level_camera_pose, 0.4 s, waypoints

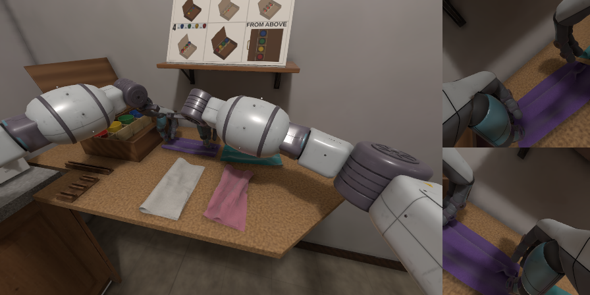R -51 366 655, 5 98 19, 23 -19 96, 29, tips 21 33 153, 30 83 155, 6 83 154. L -237 372 703, 0 100 3, -42 3 -91, 13, tips 22 -41 153, 30 -74 154, 6 -76 154. Base. Head 10 32. Camera 1327, 0 52 85, 100 0 0
R487591414505598519523481596029t500500500i500500500m500500500 L441593426500600503458503409013t500500500i500500500m500500500 B500500500 E500500

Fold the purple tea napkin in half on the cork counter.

R487595415506597523523476594030 L441597425501600503458503409013i500499500 E495499
